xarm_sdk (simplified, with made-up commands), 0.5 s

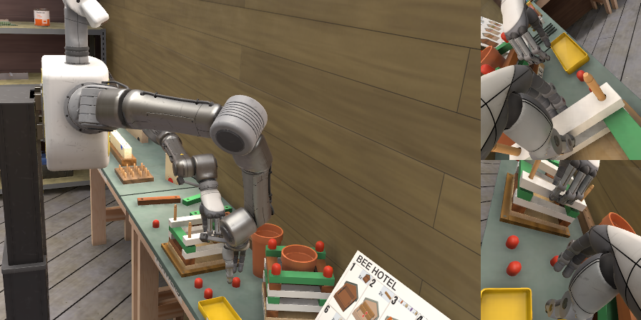R 444 -295 113, 0 0 -100, 42 91 0, 41, tips 14 22 134, 25 79 135, 7 79 135, -11 80 132. L 447 -67 120, 0 0 -100, -8 100 0, 27, tips 15 -28 134, 25 -71 136, 6 -72 135, -11 -72 131. Camera -37 -1546 926, 34 88 -33, 94 -34 7
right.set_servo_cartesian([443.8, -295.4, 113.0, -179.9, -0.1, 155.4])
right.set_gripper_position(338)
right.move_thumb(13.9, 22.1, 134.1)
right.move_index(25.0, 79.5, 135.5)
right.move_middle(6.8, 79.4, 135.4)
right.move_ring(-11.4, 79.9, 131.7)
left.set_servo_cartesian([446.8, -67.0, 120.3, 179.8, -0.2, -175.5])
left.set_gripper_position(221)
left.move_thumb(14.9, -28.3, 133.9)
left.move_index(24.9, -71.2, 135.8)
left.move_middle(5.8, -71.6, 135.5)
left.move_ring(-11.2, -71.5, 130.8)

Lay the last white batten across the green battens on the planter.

right.set_servo_cartesian([443.8, -295.6, 112.9, -179.8, -0.1, 155.4])
right.set_gripper_position(337)
right.move_thumb(14.2, 22.1, 134.1)
right.move_index(25.0, 79.4, 135.5)
right.move_middle(6.8, 79.6, 135.4)
left.set_servo_cartesian([446.5, -66.8, 114.0, 179.9, -0.1, -175.5])
left.set_gripper_position(259)
left.move_thumb(14.5, -24.9, 134.1)
left.move_index(25.1, -73.5, 135.9)
left.move_middle(5.9, -73.9, 135.6)
left.move_ring(-11.2, -73.8, 131.0)
